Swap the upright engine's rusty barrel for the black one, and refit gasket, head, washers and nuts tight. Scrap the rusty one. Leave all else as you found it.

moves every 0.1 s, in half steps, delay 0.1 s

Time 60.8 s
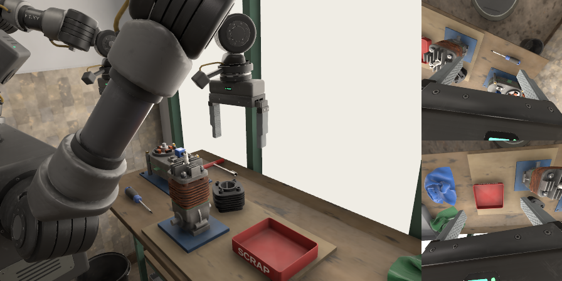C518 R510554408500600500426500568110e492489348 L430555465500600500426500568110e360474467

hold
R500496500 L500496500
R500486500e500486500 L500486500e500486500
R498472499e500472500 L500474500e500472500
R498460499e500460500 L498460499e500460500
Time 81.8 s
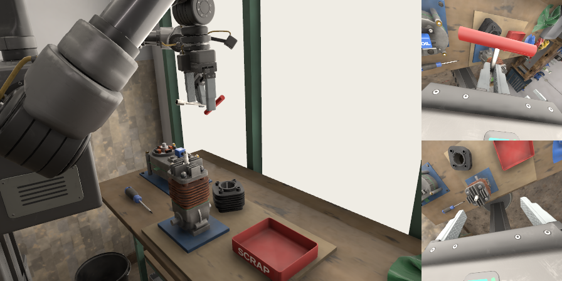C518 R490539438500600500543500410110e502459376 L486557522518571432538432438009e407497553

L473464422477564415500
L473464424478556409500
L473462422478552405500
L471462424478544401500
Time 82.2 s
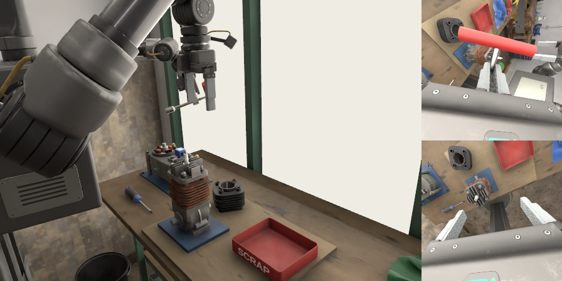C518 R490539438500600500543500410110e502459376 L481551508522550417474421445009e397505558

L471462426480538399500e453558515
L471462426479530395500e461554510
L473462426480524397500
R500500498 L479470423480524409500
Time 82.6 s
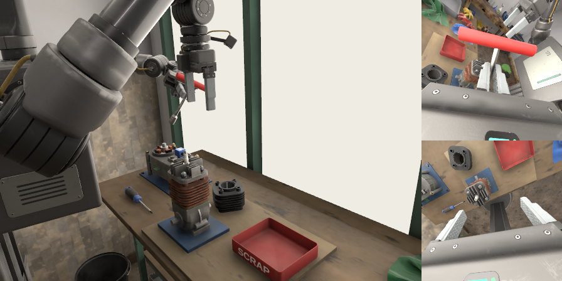C518 R489539438500600500543500410110e502459376 L474542491524518405412463471009e387518561

L487478421481528425500
L501494414485540451500
L510508409488554473500
L518518409495564490500
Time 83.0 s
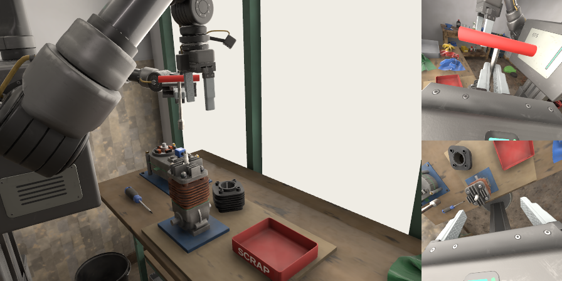C518 R489539438500600500543500410110e502458376 L473540474500501400400499500009e403525559

L521524413498564498500
L516530431500550500500
L509538453500534500500
L501538480500516500500
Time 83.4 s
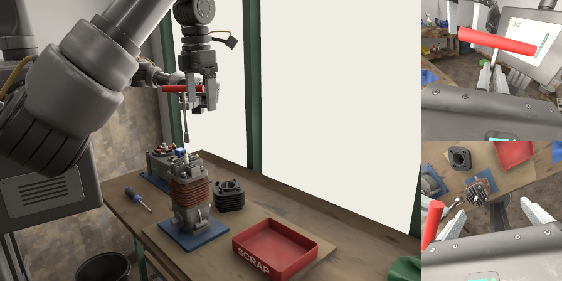C518 R490539437500600500543500410110e502458376 L477547460464500407407500536009e429528547

L498536494
L498522502
hold
hold
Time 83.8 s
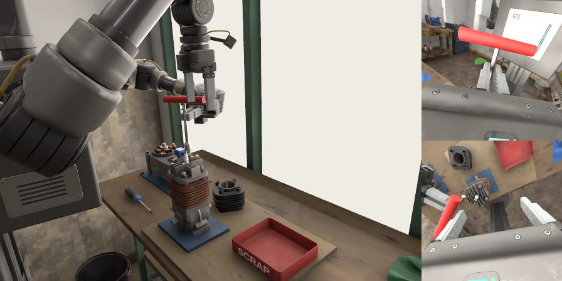C518 R489539438500600500543500410110e502458376 L477552460462500407407500538009e432529546

hold
hold
hold
hold
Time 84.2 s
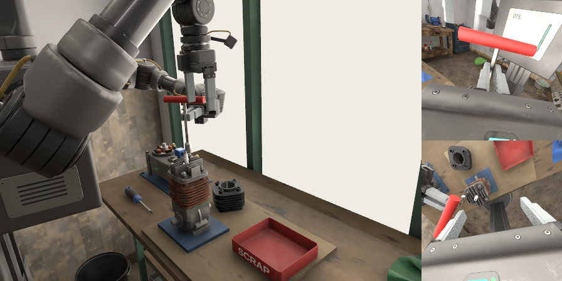C518 R490539437500600500543500410110e502458376 L477552459462500407407500538009e432529546

hold
hold
L500506498500502500507
L500514498
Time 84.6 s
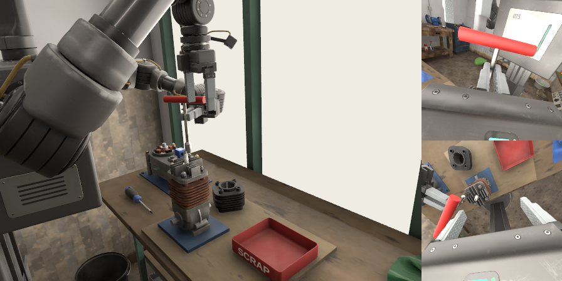C518 R490539438500600500543500410110e502458376 L477552460462500407407500538009e432529546

L500520500
L498522500
L498520500500500500507
L500518498
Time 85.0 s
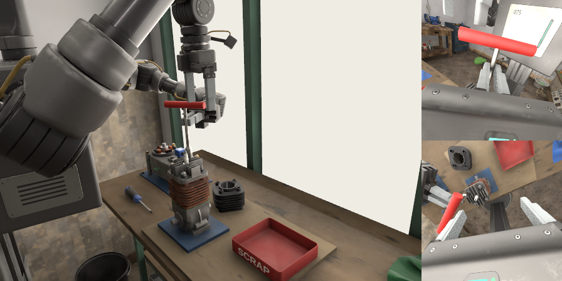C518 R490539438500600500543500410110e502458376 L477556460462500408408500538010e433531545

hold
hold
hold
hold
L498500502
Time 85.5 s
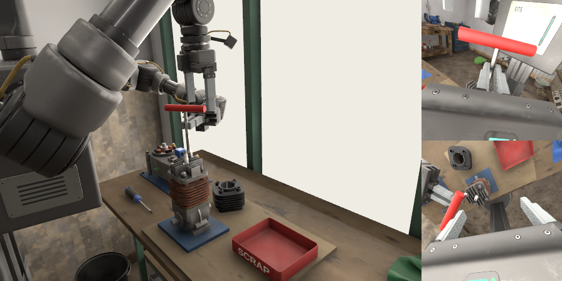C518 R490539438500600500543500410110e502458376 L477558459462500408408500538010e433531545

L498502502
L500506500
L500506500
L500506500
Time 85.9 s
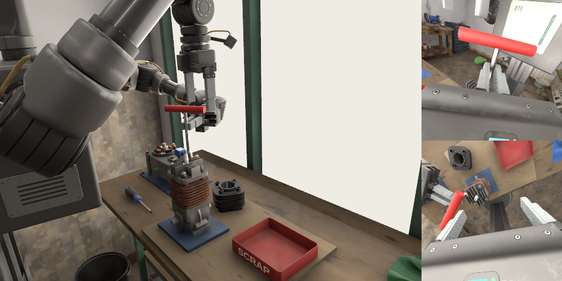C518 R489539438500600500543500410110e502458376 L477559460462500408408500538010e433531545

L500506500
hold
hold
hold
